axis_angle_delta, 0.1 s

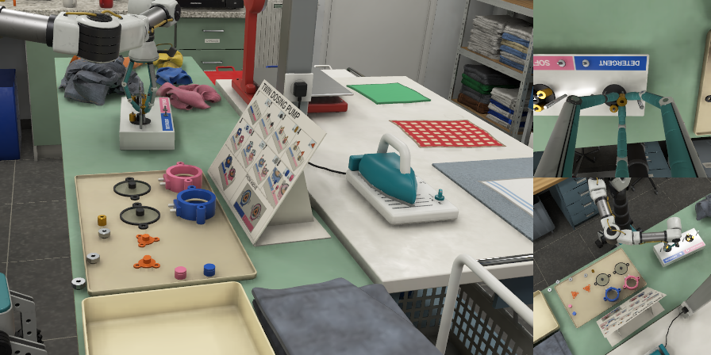R 570 -55 115, 0 1 -100, -70 -71 0, 15, tips 0 -13 199, 11 7 200, -13 8 200. Base. Camera 61 -1924 752, 41 82 -40, 91 -42 7

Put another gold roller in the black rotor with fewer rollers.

position: 0.1 -0.1 -0.1; rotation: -1.00 0.02 -0.01 0.4; gripper: 0.1; thumb: 0.0 0.4 -0.1; index: -0.6 -0.3 -0.2; middle: 0.7 -0.3 -0.2
base: 0.0 0.0 0.0
